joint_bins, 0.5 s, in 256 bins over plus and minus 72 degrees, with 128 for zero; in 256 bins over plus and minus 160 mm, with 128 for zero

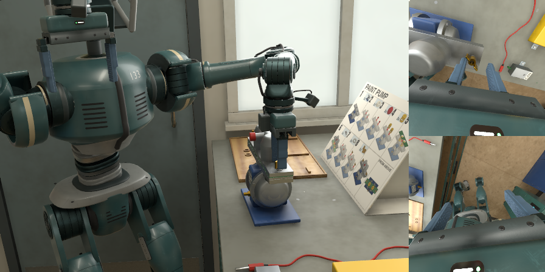R joints 155 37 -111 103 -37 100 -119, 319 -149 426, 0 0 -100, 0 -100 0, 110. L joints 100 52 -91 103 -82 95 110, 455 239 191, 0 0 -100, 85 -53 0, 42. Torso joints 410. Base. Camera 1087 -430 558, -77 56 -31, 60 80 -6

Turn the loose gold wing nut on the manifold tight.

128 128 128 128 128 129 128 255 130 120 125 116 129 126 123 97 126 128 128 128
